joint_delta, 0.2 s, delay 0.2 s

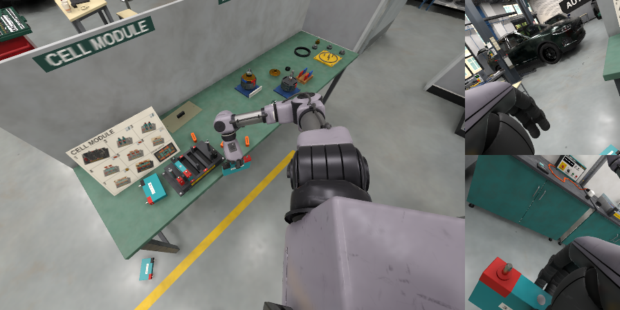R joints -22 65 101 96 -89 -118, 234 -481 960, 0 0 -100, -54 84 0, 21, tips 15 30 124, 22 66 125, 5 66 125, -12 43 55, -28 40 51. L joints -57 8 134 -1 -23 17, 229 276 985, 30 -14 -94, -95 -10 -29, 42, tips 15 -18 124, 23 -75 125, 5 -75 125, -13 -76 122, -34 -76 109. Torso joints 617. Base. Camera 173 -66 1715, 10 -51 -86, -98 -19 0

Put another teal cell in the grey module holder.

R563490459526503575485t503525490i499485496m500486494r500499501l500500500 L501498500503499496501t500500500i500500500m500501500r500500500l500500500 B500500500
